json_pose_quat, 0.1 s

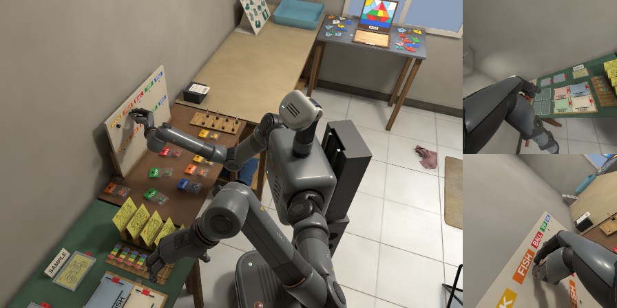R 667 -518 1084, 84 -54 0, -54 -84 0, 6, tips 17 37 123, 25 59 124, 6 59 125, -13 53 121. L 465 388 1355, 0 0 -100, -100 0 0, 96, tips 17 13 122, 29 -106 123, 6 -107 125, -18 -107 121. Base. Camera 414 778 2098, -11 -69 -71, -99 15 1
{"right": {"position": [0.667, -0.518, 1.084], "rotation": [0.200, 0.679, -0.199, 0.678], "gripper": 0.006, "thumb": [0.017, 0.037, 0.123], "index": [0.025, 0.059, 0.124], "middle": [0.006, 0.059, 0.125], "ring": [-0.013, 0.053, 0.121]}, "left": {"position": [0.465, 0.388, 1.355], "rotation": [0.000, -0.707, 0.707, -0.001], "gripper": 0.096, "thumb": [0.017, 0.013, 0.122], "index": [0.029, -0.106, 0.123], "middle": [0.006, -0.107, 0.125], "ring": [-0.018, -0.107, 0.121]}, "base": [0.000, 0.000, 0.000]}

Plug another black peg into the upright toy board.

{"right": {"position": [0.670, -0.520, 1.082], "rotation": [0.199, 0.680, -0.199, 0.677], "gripper": 0.000, "thumb": [0.018, 0.049, 0.119], "index": [0.024, 0.052, 0.122], "middle": [0.006, 0.053, 0.122]}, "left": {"position": [0.467, 0.387, 1.355], "rotation": [0.000, -0.707, 0.707, 0.000]}}
